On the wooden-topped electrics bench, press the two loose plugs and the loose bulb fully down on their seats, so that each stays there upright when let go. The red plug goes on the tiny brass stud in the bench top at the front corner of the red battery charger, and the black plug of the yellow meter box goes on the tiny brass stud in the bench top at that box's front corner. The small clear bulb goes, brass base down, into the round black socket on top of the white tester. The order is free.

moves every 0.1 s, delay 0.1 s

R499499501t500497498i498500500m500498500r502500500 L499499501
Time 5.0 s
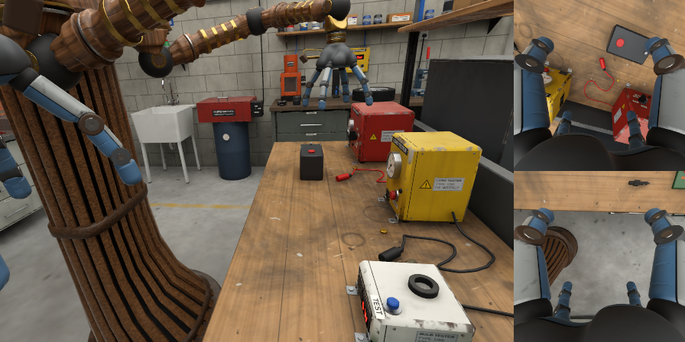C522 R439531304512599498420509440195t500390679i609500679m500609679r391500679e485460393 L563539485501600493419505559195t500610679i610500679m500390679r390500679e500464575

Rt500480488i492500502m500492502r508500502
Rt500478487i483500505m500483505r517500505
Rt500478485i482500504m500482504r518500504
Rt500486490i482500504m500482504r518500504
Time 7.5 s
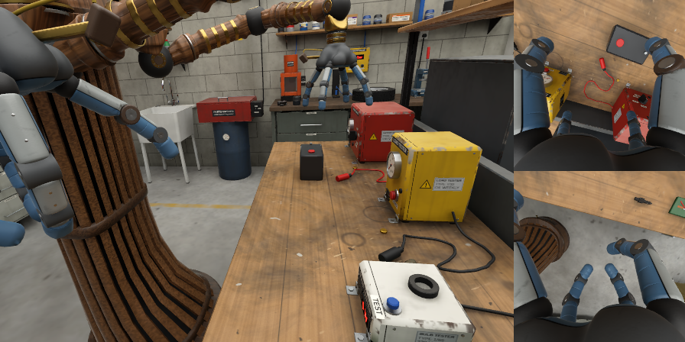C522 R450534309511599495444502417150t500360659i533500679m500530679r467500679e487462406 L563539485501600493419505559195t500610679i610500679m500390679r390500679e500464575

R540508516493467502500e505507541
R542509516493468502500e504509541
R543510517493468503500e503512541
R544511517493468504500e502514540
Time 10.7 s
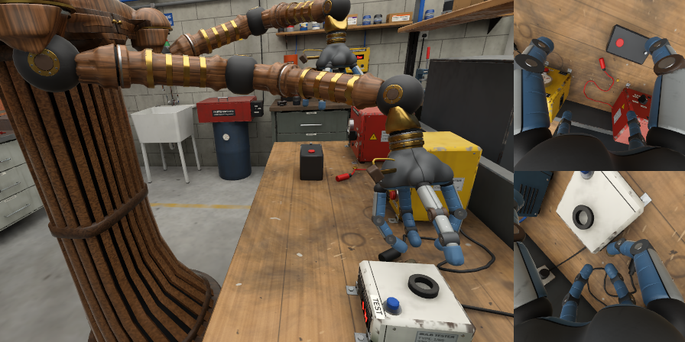C522 R571588357507591460521538590150t500360659i533500679m500530679r467500679e486510452 L563539486501600493419505559195t500610679i610500679m500390679r390500679e500463575

hold
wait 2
R498500498
R498499497
R498499498
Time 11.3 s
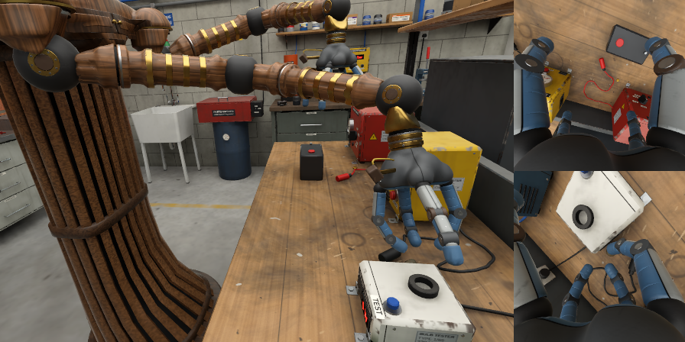C522 R571588357508591460521537590150t500360659i533500679m500530679r467500679e486510452 L563539486501600493419505559195t500610679i610500679m500390679r390500679e500463575

hold
hold
R497504502
R496509505
R496514507
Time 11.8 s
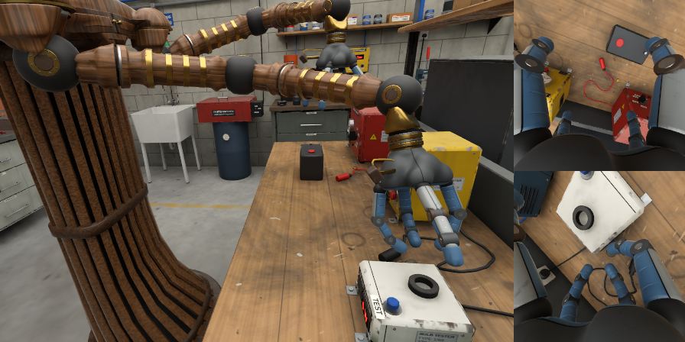C522 R571589358508592460521537590150t500360659i533500679m500530679r467500679e485512453 L563539486501600493419505559195t500610679i610500679m500390679r390500679e500463575

R496517506
R497519503501499499500
R499519499e501509492
R499517496e502508489
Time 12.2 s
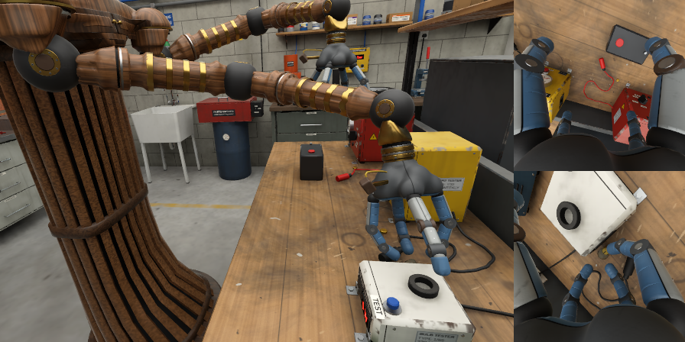C522 R570598360508592461521537591150t500360659i533500679m500530679r467500679e484516453 L563539486501600493419505559195t500610679i610500679m500390679r390500679e500463575

R499514496500500500500
R499511497
R499508498
hold
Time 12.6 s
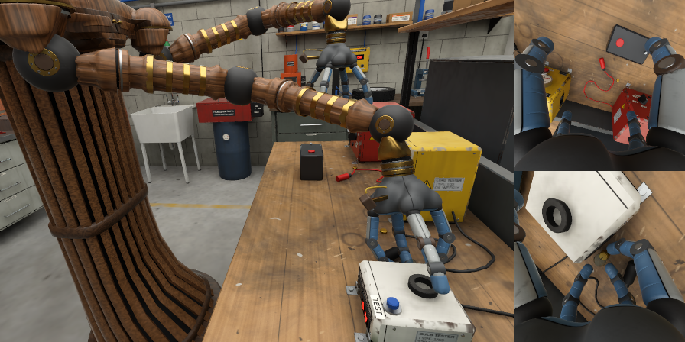C522 R570603359508592461521537591150t500360659i533500679m500530679r467500679e484519451 L563539486501600493419505559195t500610679i610500679m500390679r390500679e500463575

R498501499
hold
hold
R499499501
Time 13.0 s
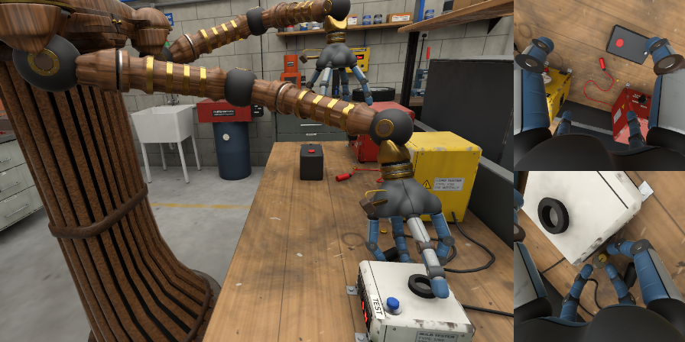C522 R570604359508592461521537591150t500360659i533500679m500530679r467500679e484519451 L563539486501600493419505559195t500610679i610500679m500390679r390500679e500463575

R500499502
hold
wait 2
Ri497500500r503500500
hold
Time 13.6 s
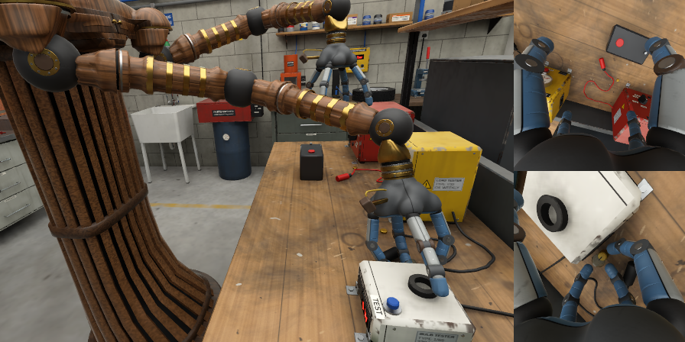C522 R571604359508592461521537591150t500360659i531500679m500530679r469500679e484519452 L563539486501600493419505559195t500610679i610500679m500390679r390500679e500463575

Ri497500500r503500500
Ri497500500r503500500
Ri497500500r503500500
Ri497500500r503500500
Ri497500500r503500500
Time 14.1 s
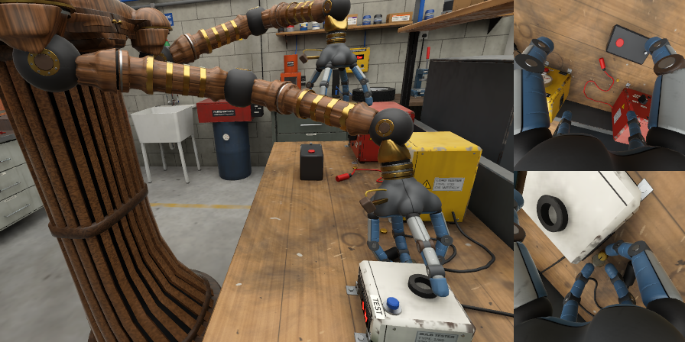C522 R571604359508592461521537591150t500360659i528500679m500530679r472500679e484519452 L563539486501600493419505559195t500610679i610500679m500390679r390500679e500463575

Ri497500500r503500500
Ri497500500r503500500
Ri497500500r503500500
Ri497500500r503500500
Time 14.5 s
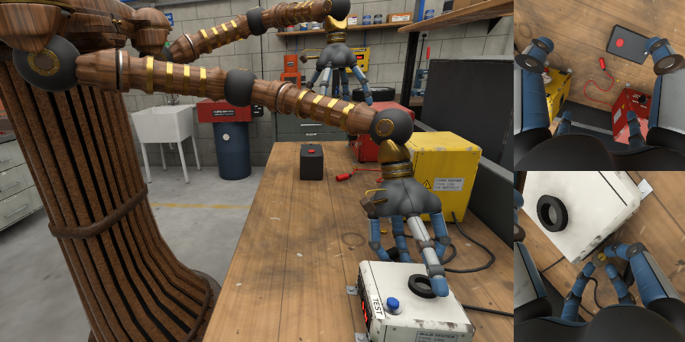C522 R571604359508592461521537591150t500360659i524500679m500530679r476500679e484519452 L563539486501600493419505559195t500610679i610500679m500390679r390500679e500463575

Ri497500500r503500500
R499498499i497500500r503500500
R499490500i497500500r503500500
R499481501i497500500r503500500
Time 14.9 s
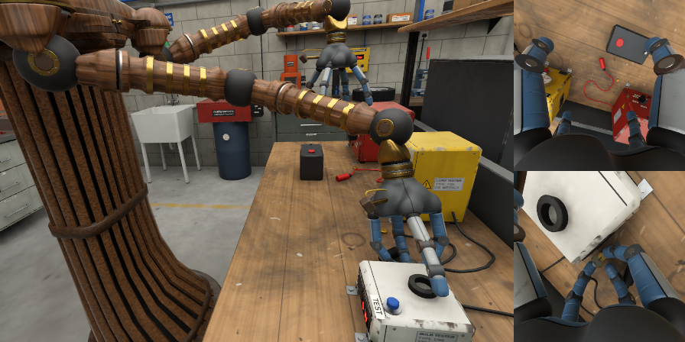C522 R571603359508592461521537591150t500360659i521500679m500530679r479500679e484518452 L563539486501600493419505559195t500610679i610500679m500390679r390500679e500463575

R498471502i497500500r503500500e503485501
R498465501i497500500r503500500e503481501
R498460500r503500500e503481500
R497461498i497500500e503483498
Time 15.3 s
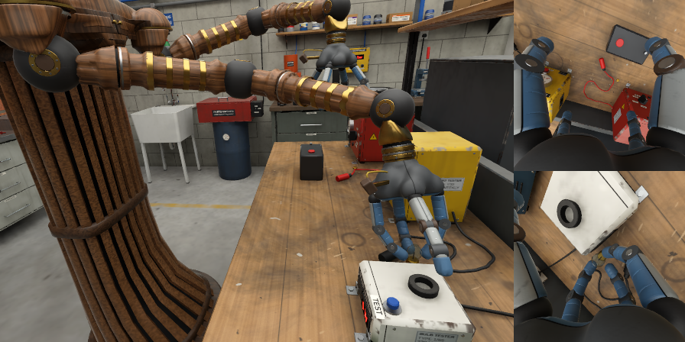C522 R570590360509592461521537591150t500360659i521500681m500530679r479500681e485510455 L563539486501600493419505559195t500610679i610500679m500390679r390500679e500463575

R493468490e503485495
R490477483r503500500e504488491
R489488478i497500500
R490496477
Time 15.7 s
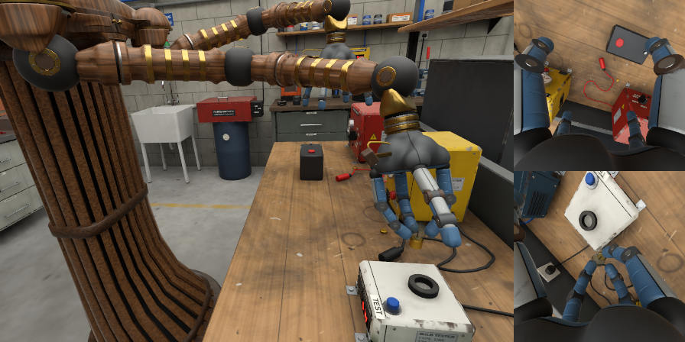C522 R567578354508592461521536591150t500360659i521500682m500530679r479500682e486504454 L563539486501600493419505559195t500610679i610500679m500390679r390500679e500464575

R490500480
R492500485
R495500492
R497499497
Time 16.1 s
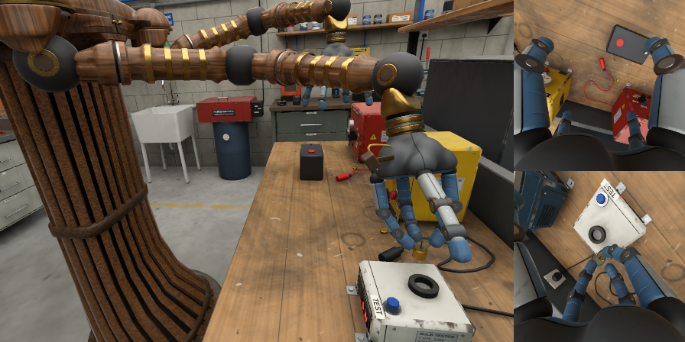C522 R565578348508592461521536591150t500360659i521500683m500530679r480500682e487504451 L563539486501600493419505559195t500610679i610500679m500390679r390500679e500463575

R498499499
hold
R499500498
R497500494
R495501488
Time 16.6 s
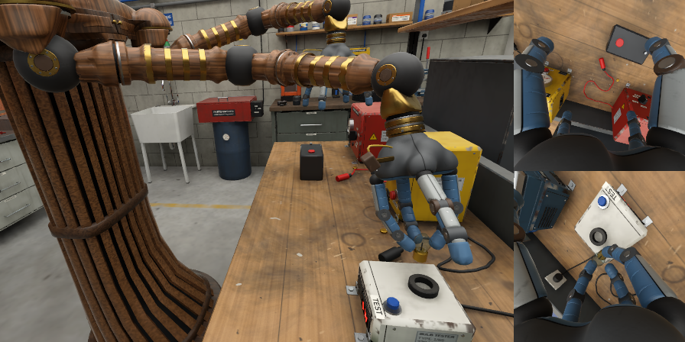C522 R565578347508592461521537591150t500360659i521500683m500530679r480500682e487505450 L563539486501600493419505559195t500610679i610500679m500390679r390500679e500464575

R494501482e505500483
R493503479e504500483
R494508483
R495513488
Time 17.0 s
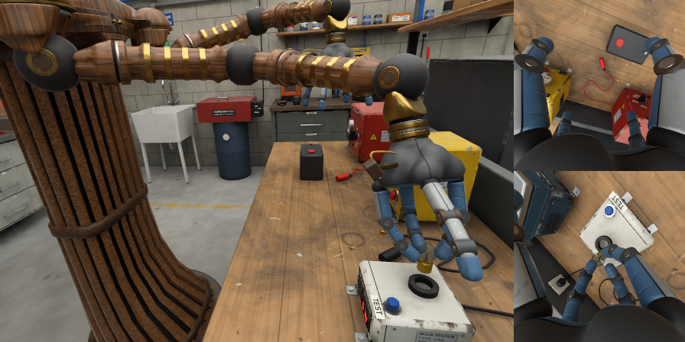C522 R563580339508592461521537591150t500360659i521500683m500530679r480500682e488505445 L563539486501600493419505559195t500610679i610500679m500390679r390500679e500463575

R497514495
R498513498
R498510500
R498507500
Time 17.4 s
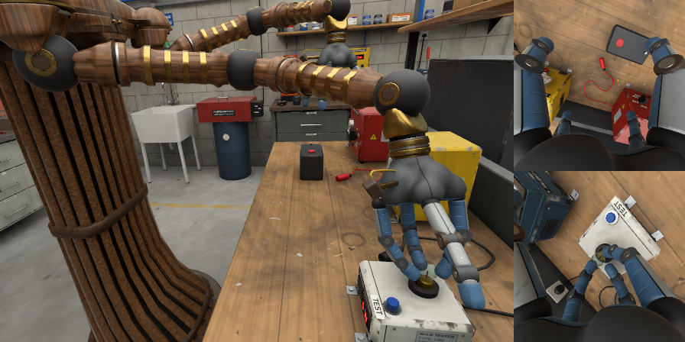C522 R562586338508592461521537591150t500360659i520500682m500530679r480500682e488508444 L563539486501600493419505559195t500610679i610500679m500390679r390500679e500463575

R499504500
Ri500501500
Rr502500500
Ri501502501
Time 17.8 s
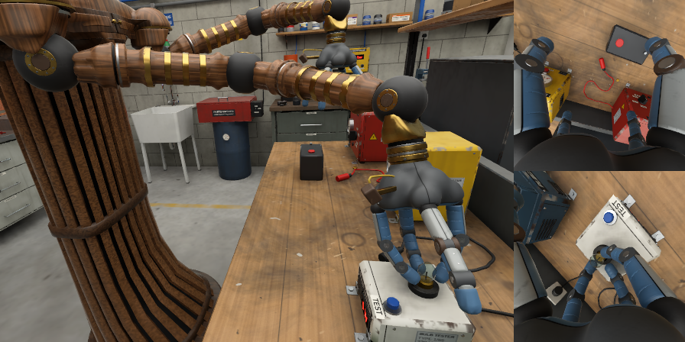C522 R562587338508592461521537591150t500360659i518499681m500530679r480500682e488509444 L563539486501600493419505559195t500610679i610500679m500390679r390500679e500463575

Ri502502501
R499502499r502499499
R498503499
R498503499i504502502r502499500
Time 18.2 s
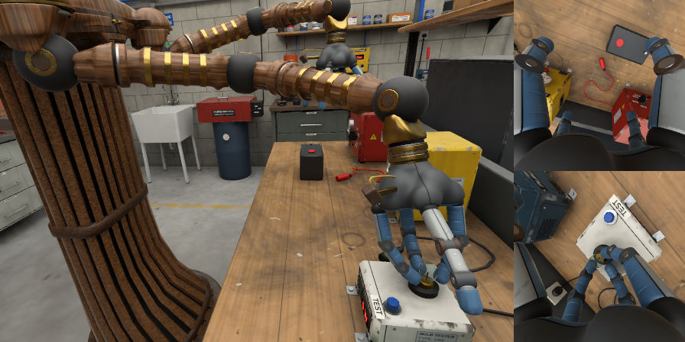C522 R562587338508592461521537591150t500360659i518498681m500530679r480500683e488509444 L563539486501600493419505559195t500610679i610500679m500390679r390500679e500463575

hold
Ri506502502
Ri506502503
Ri507502503m501500500r501500500
R499501499
R499500499
Ri505502502
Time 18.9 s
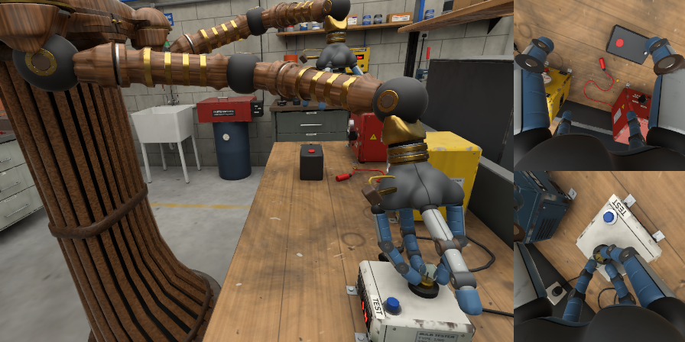C522 R563587338508592461521537591150t500360659i518498681m501530679r480499684e488509444 L563539486501600493419505559195t500610679i610500679m500390679r390500679e500463575

R498500499m499500500r502500500
hold
Rm498500500
Rt500505504i503500500r497500500
Rt500510508m500499500
Rt500510507i503500500m501500500r497500500
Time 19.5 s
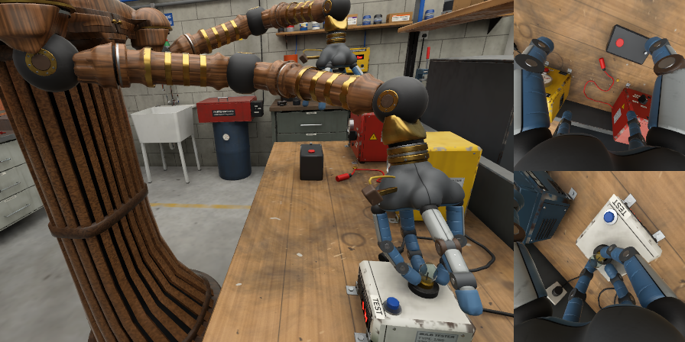C522 R562587338508592461521537591148t500363662i518498681m499530679r479499684e488509444 L563539486501600493419505559195t500610679i610500679m500390679r390500679e500463575

Rt500511507m502500500r497500500
Rt500513507i503501500m503501500r497500500
Rt500513507i503502500m503502500r497500500
Rt500513506i503503500m503502500r497500500
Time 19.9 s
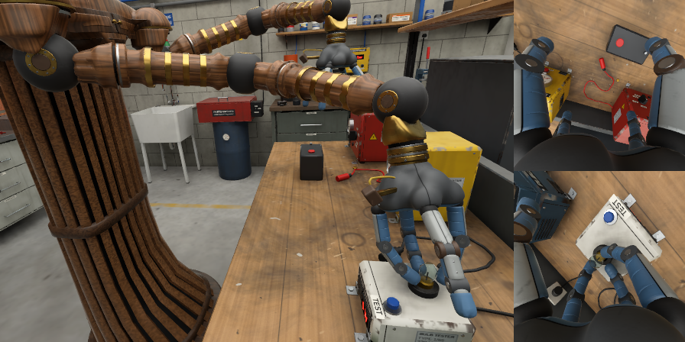C522 R562587338508592461521537591130t500381673i520498680m501531679r476499684e488509444 L563539486501600493419505559195t500610679i610500679m500390679r390500679e500463575

Rt500514505i503504500r497500500
Rt500514505i503503500m499501500r497500500
Rt500514504i503502500m498499500r497500500
Rt500514504i503499500m498499500r497500500
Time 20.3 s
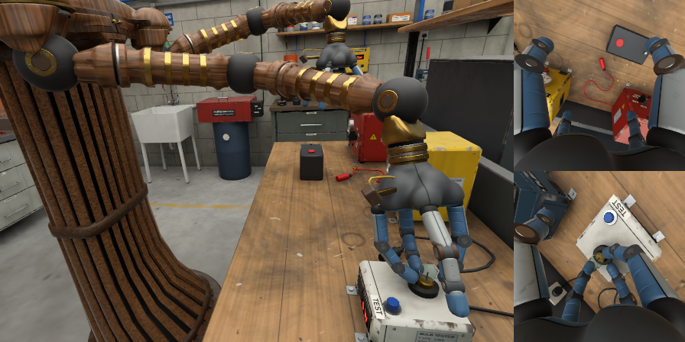C522 R562587338508592461521537591114t500398680i521501679m501532679r472499684e488509444 L563539486501600493419505559195t500610679i610500679m500390679r390500679e500463575

Rt500514503i504497500
Rt500514503i504496501
Rt500532501i511497503
Rt500531500i508500503
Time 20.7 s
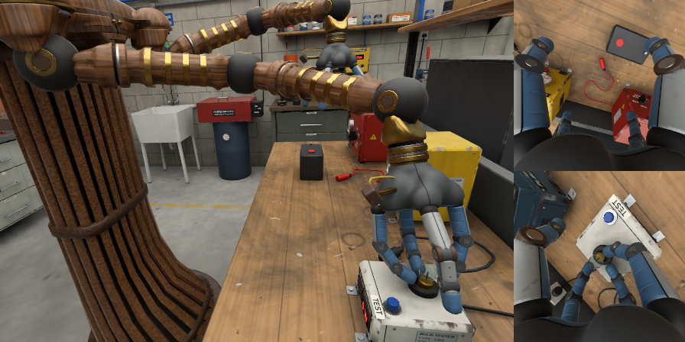C522 R562587338508592461521537591096t500415683i525497679m501531679r470499684e488509444 L563539486501600493419505559195t500610679i610500679m500390679r390500679e500463575

Rt500531498i512502504
Rt500527495i506503501r498500499
R499497499i501502499
R498488499r499500499e502492496
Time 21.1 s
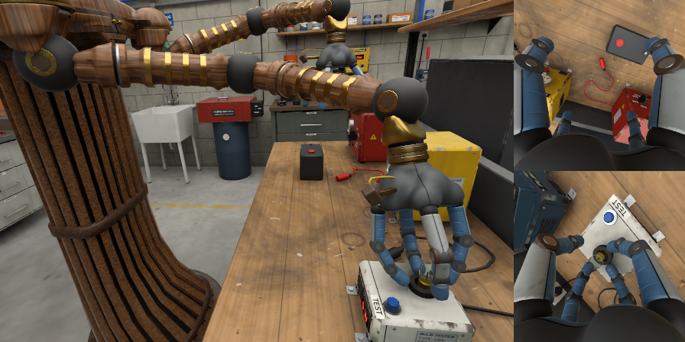C522 R562587338508592461521537591052t500460680i535499682m500531679r469499683e488509444 L563539486501600493419505559195t500610679i610500679m500390679r390500679e500463575

R498476499i498500499r499500499
R501466505502501501500i500500499m500501500r496500499
R503465515504502503500i500500498r494501499
R508482530506503505500r495501499
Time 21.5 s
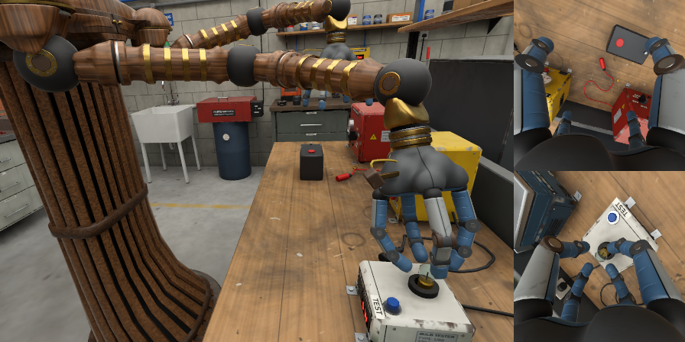C522 R563575341506593464521534591050t500462679i534500680m500532679r466500682e489501445 L563539486501600493419505559195t500610679i610500679m500390679r390500679e500463575

R512501543508504507500i501500499r498500498e503497490
R513513548509505508500r501500498e504500486
R513515548509505508500r501500498
R511518543509504507500
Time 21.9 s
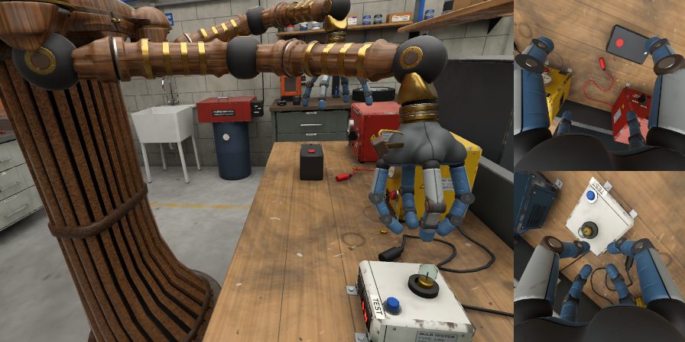C522 R568578361493596474524527593050t500462679i534500679m500532679r465500679e489501443 L563539486501600493419505559195t500610679i610500679m500390679r390500679e500463575

R509519537509504506500
R506520530508504506500
R505520524507503505500
R503519517506502504500
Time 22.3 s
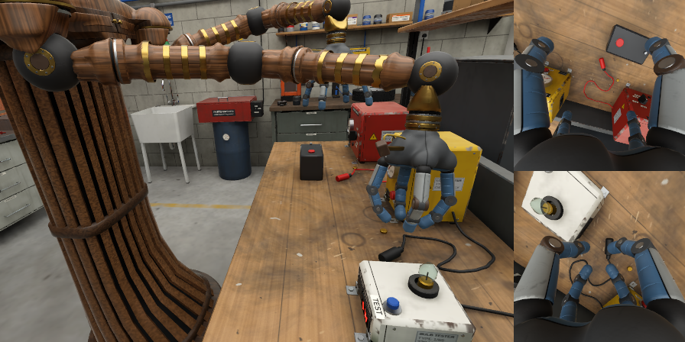C522 R571586376483597484527520594050t500462679i534500679m501532679r465500679e491504436 L563539486501600493419505559195t500610679i610500679m500390679r390500679e500463575

R501515511505502503500
R500508506
hold
hold
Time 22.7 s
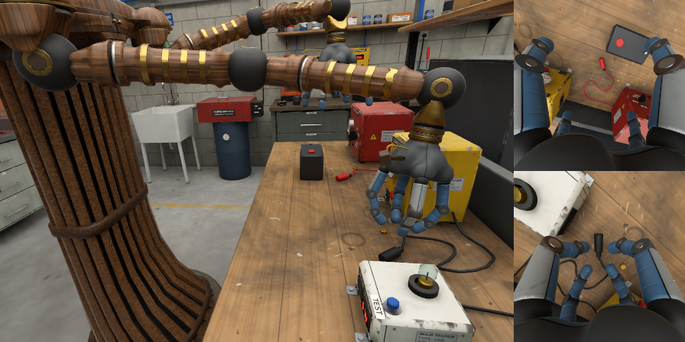C522 R572590379480597488528517594050t500462679i534500679m501532679r465500679e491507431 L563539486501600493419505559195t500610679i610500679m500390679r390500679e500463575

hold
Rt500505500i498500500m499493500r507500501
hold
Rm500494500r508500500
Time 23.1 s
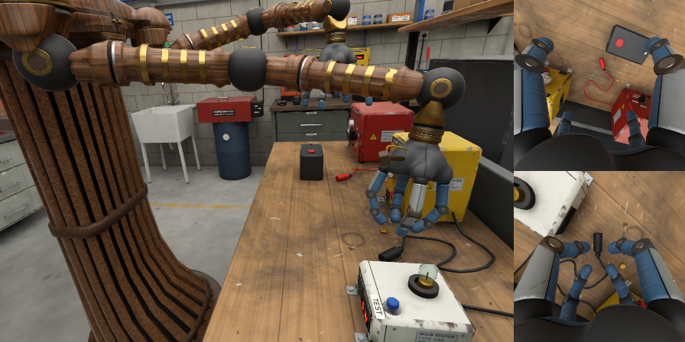C522 R572590379480597489528517594042t500466679i533500679m500528679r470500680e491507431 L563539486501600493419505559195t500610679i610500679m500390679r390500679e500463575

Rr506500499
hold
hold
hold
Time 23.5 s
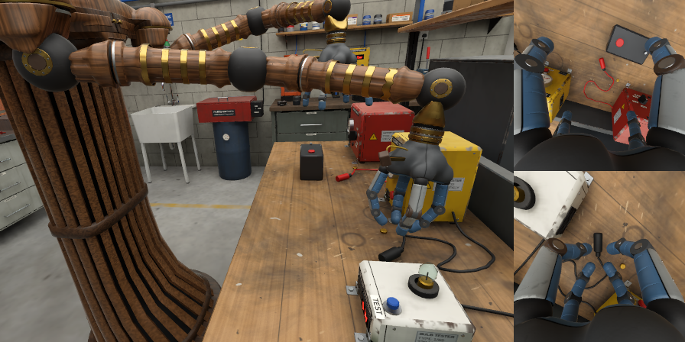C522 R572590379480597489528517594038t500467679i533500679m500525679r475500679e491507431 L563539486501600493419505559195t500610679i610500679m500390679r390500679e500463575

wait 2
R498509498501500500500
R499520498
R498527497501501500500e500515477
R498528497e500515476
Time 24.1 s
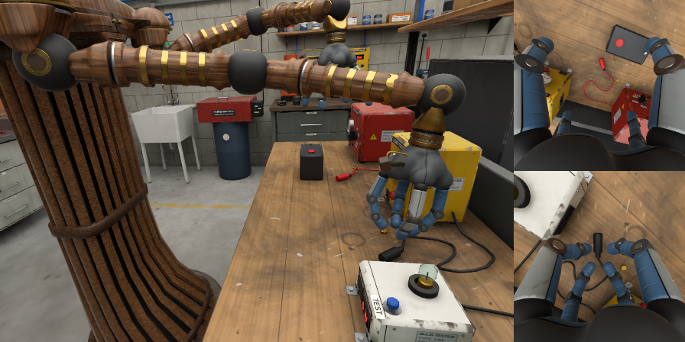C522 R572598379479597490529516594038t500467679i533500679m500525679r475500679e491510427 L563539486501600493419505559195t500610679i610500679m500390679r390500679e500463575

R498525498
R498521499
R498516500
R497510499
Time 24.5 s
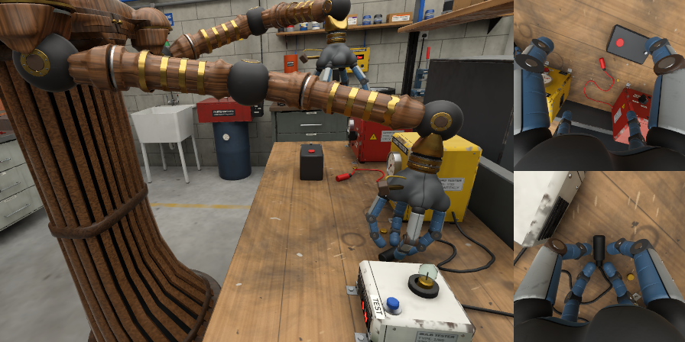C522 R573607378479597490529516594038t500467679i533500679m500525679r475500679e491516422 L563539486501600493419505559195t500610679i610500679m500390679r390500679e500463575

R497505499
Rm498502501r498501501
R496504499m498504502r496501502
Rm497505503r494502503
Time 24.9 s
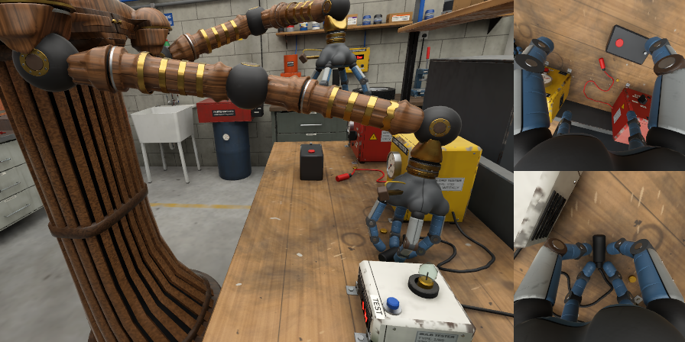C522 R573608378480598490529515594036t500467679i533500679m501523678r477499678e491516422 L563539486501600493419505559195t500610679i610500679m500390679r390500679e500463575

Rm496507503r492503504
R491503499m495509504r491504504
R485503500m494510504r490504504
R478503503499500502500
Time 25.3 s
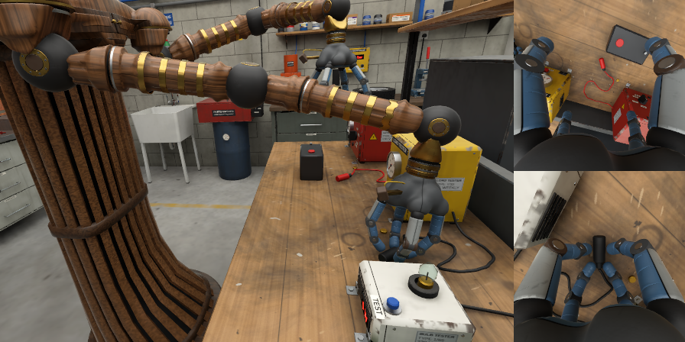C522 R572607378481598490529515594039t500467679i533500679m497526679r474502679e491515427 L563539486501600493419505559195t500610679i610500679m500390679r390500679e500463575

R473504506e498503525
R471505508499500503500e497502525
R471505508e496504523
R471505508499500504500e495505521
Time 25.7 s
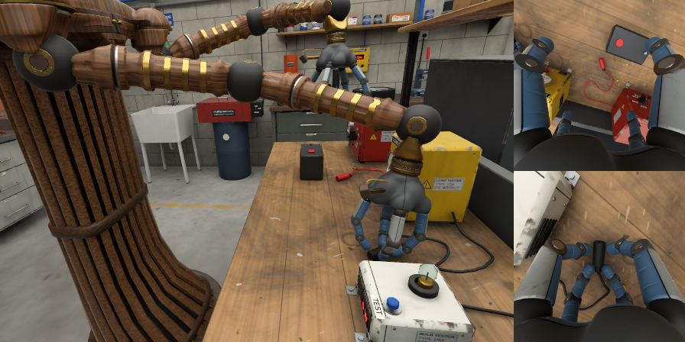C522 R561607381480598489529516594041t500467679i533500679m493528680r470503680e488514443 L563539486501600493419505559195t500610679i610500679m500390679r390500679e500463575

R471505509499500505500
R471505510498500507500
R473504509497500509500
R477504508496500511500
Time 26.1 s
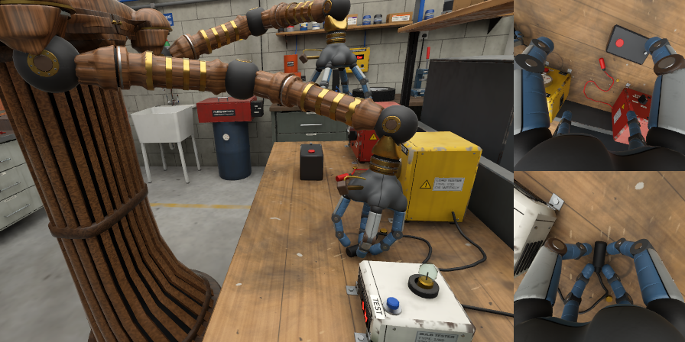C522 R550607384475596486528521594041t500467679i533500679m493528680r470502680e485515453 L563539486501600493419505559195t500610679i610500679m500390679r390500679e500464575

R483504507495500513500
R491505505495500513500
R497505503496500512500
R500506502497500510500
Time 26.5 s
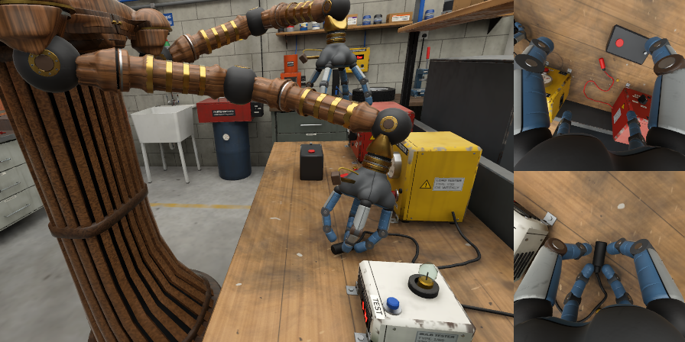C522 R547606386460589479524532591040t500467679i533500679m494527679r470501680e485519450 L563539486501600493419505559195t500610679i610500679m500390679r390500679e500464574

R500508502499500507500
R498507501
hold
R496506500500500501500
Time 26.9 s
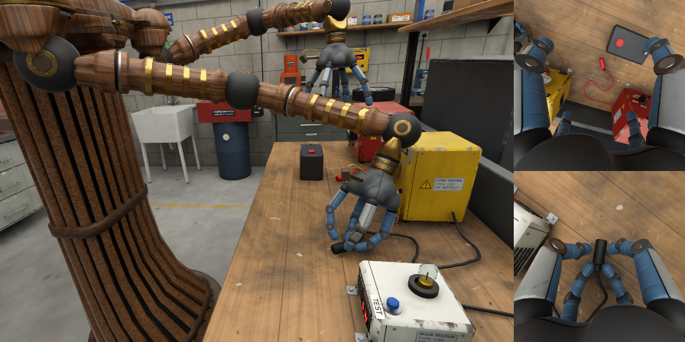C522 R548606387456587477523535591038t500467679i533500679m496525679r473499679e486520446 L563539486501600493419505559195t500610679i610500679m500390679r390500679e500464575

L499499499
Rt500511501i493500501m504493500r507501500
Rm504490498
Rt500510499i493500500m503492498
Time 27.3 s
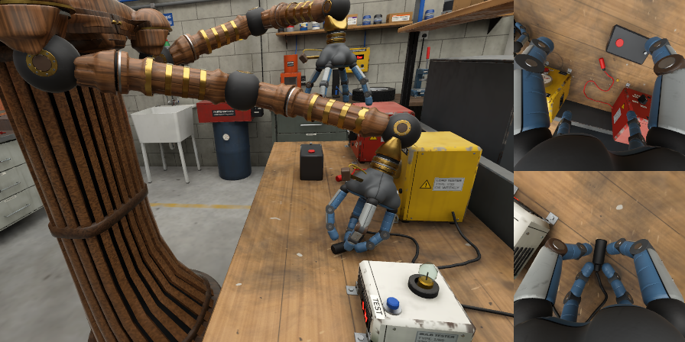C522 R548607387456587477522536591024t500476680i528500680m500519678r479497679e486521446 L563539486501600493419505559195t500610679i610500679m500390679r390500679e500464575

Rt500505499i491500499m499498500r498503502
Rt500504499m499500501r496504503
Rt500505499m500499501r495503503
R497502499t500506499i492500498m501498501r497502503
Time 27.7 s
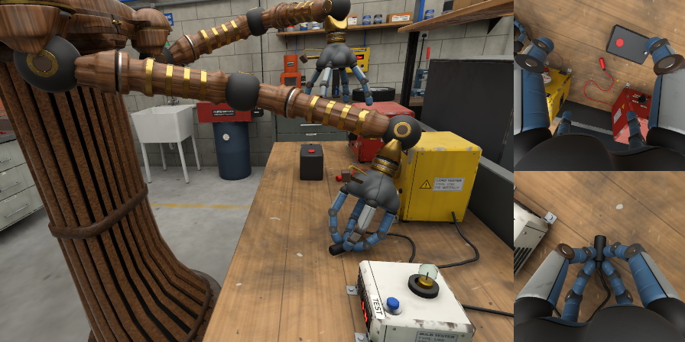C522 R547607387455586477522536591019t500480679i523500680m501519679r480497679e486521445 L563539486501600493419505559195t500610679i610500679m500390679r390500679e500464575

hold
hold
Rt500500497i495500496m502496499r500502501
Rt500500496i496500497m502495499r501502501
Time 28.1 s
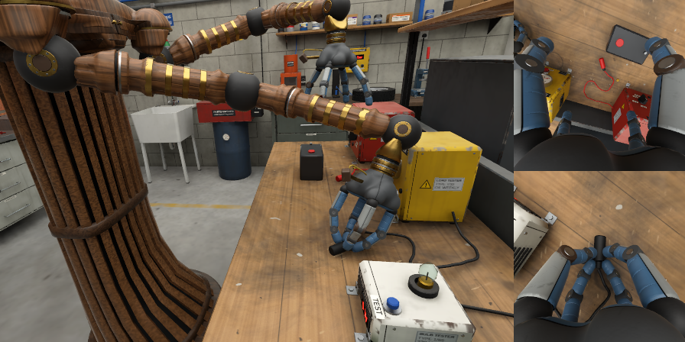C522 R548607387455586477522536591018t500480680i522500681m501518680r480497680e486521445 L563539486501600493419505559195t500610679i610500679m500390679r390500679e500464575

Rt500500495i495500496m502494498r503502500
Ri494500496m501495499r502503501
Rt500501501i492500496m501495499r501503501
Rt500500503i491500496r500504501
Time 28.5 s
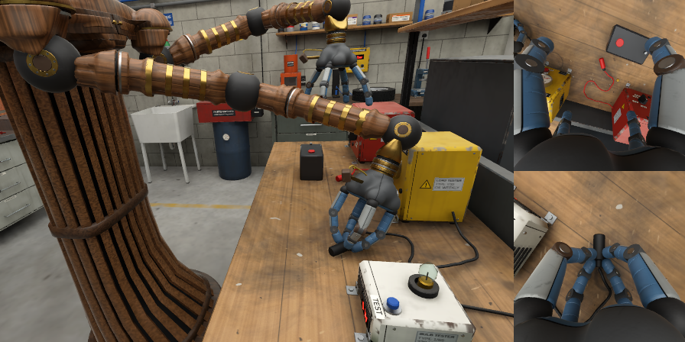C522 R548607387455586477522536591016t500480675i521500678m504516680r483495680e486521445 L563539486501600493419505559195t500610679i610500679m500390679r390500679e500464575

hold
Rt500500502i499500501
R498499500501500498500t500500503i500500502m501494498 Lt500495500i495500500m500505500r505500500
R500492501502501493500t500499503m502494498r502503500e499488511 Lt500489500i489500500m500511500r511500500
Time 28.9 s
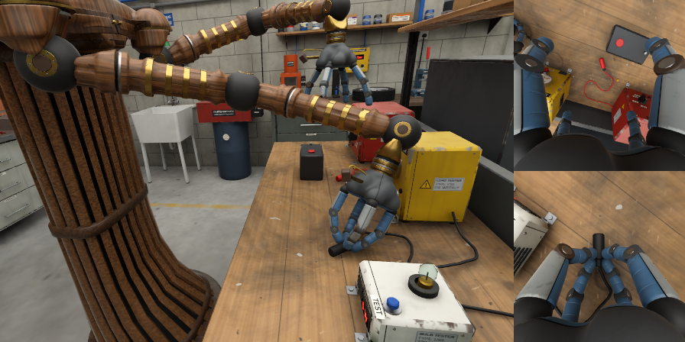C522 R548607387456587477523535591015t500481679i520500679m504516681r482496681e486521446 L563539486501600493419505559195t500608679i608500679m500392679r392500679e500464575

R503483503504501487500i500499501m502493498r505502499 Lt500489500i488500500m500512500r512500500
R506474505505502481500r507501498 Lt500491500i489500500m500511500r511500500
R508472506505502478500t500500499i500500499m500495499r507501498 Lt500494500i489500500m500511500r511500500
R510475507505502477500 Lt500495500i489500500m500511500r511500500
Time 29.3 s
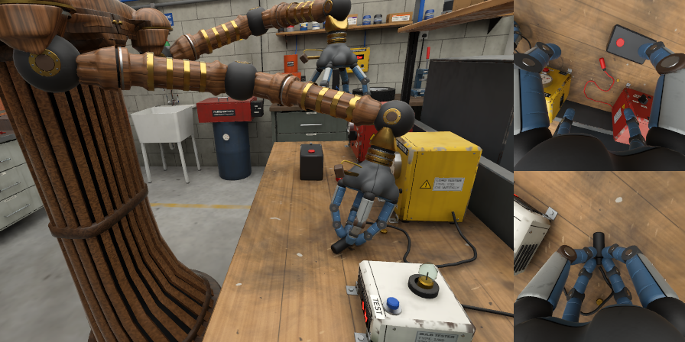C522 R551600389475596484531523592014t500479681i520499680m508513681r483496682e483509460 L563539486501600493419505559171t500596679i595500679m500405679r405500679e500463575

R511480506506502477500 Lt500494500i489500500m500511500r511500500
R511484505506503477500e494474517 Lt500493500i489500500m500511500r511500500
R511488505507503476500 Lt500492500i489500500m500511500r511500500
R511491506507502476500 Lt500492500i488500500m500512500r512500500
